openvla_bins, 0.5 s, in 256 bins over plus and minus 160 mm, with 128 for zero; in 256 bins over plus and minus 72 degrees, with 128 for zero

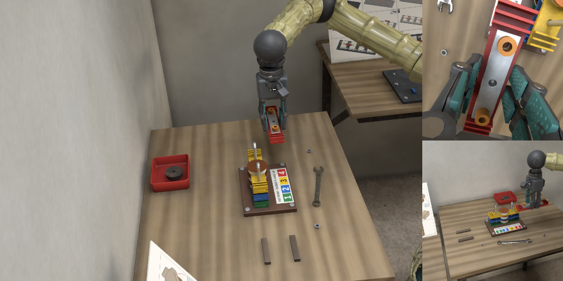R 177 -56 1488, 10 82 56, -99 10 4, 38. Camera 951, -11 -82 -56

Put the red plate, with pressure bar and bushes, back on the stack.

98 146 64 128 128 128 63
